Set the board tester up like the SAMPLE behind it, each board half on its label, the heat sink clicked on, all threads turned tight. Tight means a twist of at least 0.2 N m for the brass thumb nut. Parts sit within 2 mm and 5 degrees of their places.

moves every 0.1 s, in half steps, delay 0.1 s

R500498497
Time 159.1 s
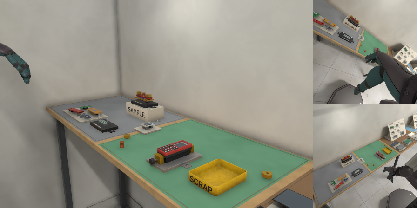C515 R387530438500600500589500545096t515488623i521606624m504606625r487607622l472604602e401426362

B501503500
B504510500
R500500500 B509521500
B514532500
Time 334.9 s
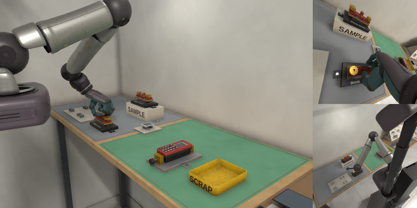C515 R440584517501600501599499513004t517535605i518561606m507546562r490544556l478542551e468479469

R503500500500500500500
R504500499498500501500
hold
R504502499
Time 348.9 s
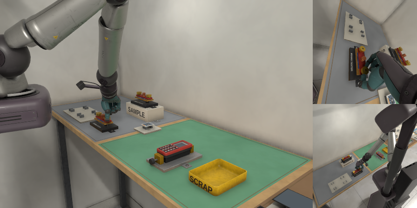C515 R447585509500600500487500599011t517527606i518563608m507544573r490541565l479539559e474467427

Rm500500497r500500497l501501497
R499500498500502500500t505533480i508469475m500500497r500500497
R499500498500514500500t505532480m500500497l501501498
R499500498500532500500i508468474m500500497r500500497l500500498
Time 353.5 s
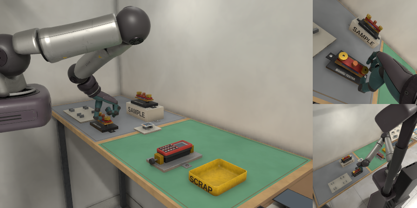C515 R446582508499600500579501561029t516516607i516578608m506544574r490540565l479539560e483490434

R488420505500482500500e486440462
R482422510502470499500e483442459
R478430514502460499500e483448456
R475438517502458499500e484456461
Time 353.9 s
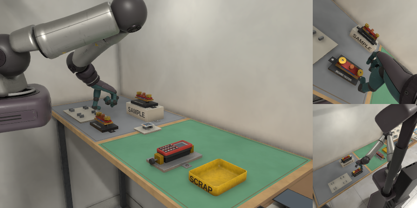C515 R444570510500600500572500569029t516516607i516578608m506544574r490540566l479539560e480481428

R473446518500458500500e485464468
R470452518500462500500
R472460516500468500500
R476466515503476500500
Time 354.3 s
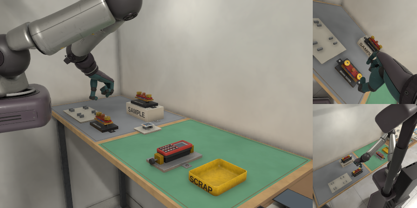C515 R440561513500600500554500584029t516516607i516578608m506544574r490540566l479539560e478475424

R482476510501484502500
R488484508
R494490502500496500500
R496496501
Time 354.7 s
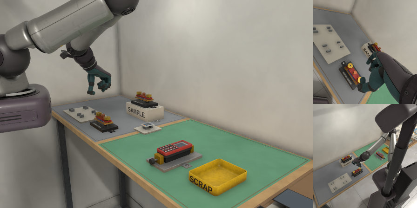C515 R437557515500600500546500589029t516516607i516578608m506544574r490540566l479539560e477473424

hold
hold
hold
hold
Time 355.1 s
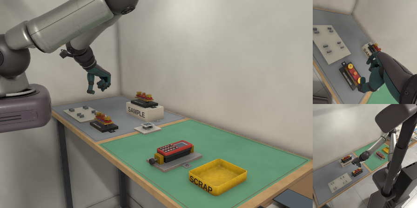C515 R437557515500600500546500589029t516516607i516578608m506544574r490540566l479539560e477473424

hold
hold
hold
hold
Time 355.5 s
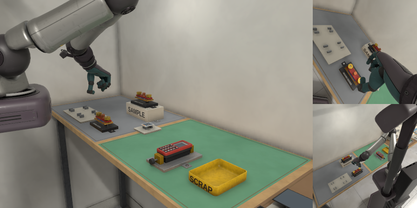C515 R437557515500600500546500589029t516516607i516578608m506544574r490540566l479539560e477473424

done
